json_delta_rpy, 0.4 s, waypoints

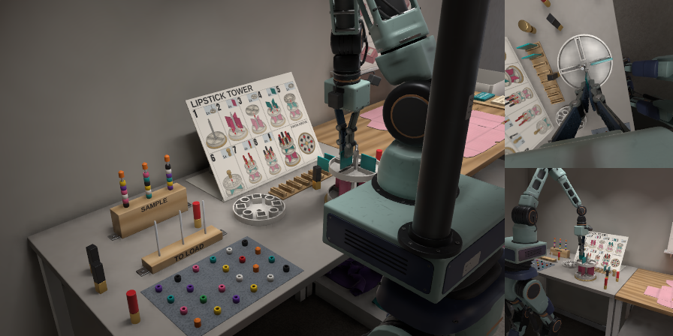R 343 -202 912, 0 -8 -100, -100 1 -1, 3. Base. Camera -368 711 1408, 69 -58 -43, -65 -76 -3

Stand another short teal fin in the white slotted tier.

{"arm": {"position": {"x": 0.5, "y": -0.7, "z": -5.9}, "rotation": {"roll": 0.0, "pitch": 0.1, "yaw": 0.0}, "grip": 0.00}, "base": {"forward": 0.1, "left": 0.0, "turn_left": 0.0}}
